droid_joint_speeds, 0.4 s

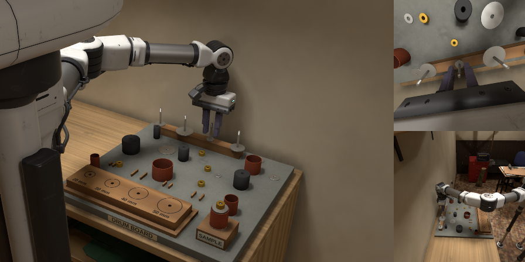R joints -31 95 98 71 82 84 142, 867 -40 881, 0 0 -100, 1 100 0, 24. Torso joints 628. Base. Camera -163 -486 1455, 80 38 -46, 46 -89 7

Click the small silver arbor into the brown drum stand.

[0.00, 0.00, 0.00, 0.00, 0.00, 0.00, 0.00, 0.98, 0.000, 0.000, 0.000, 0.000]
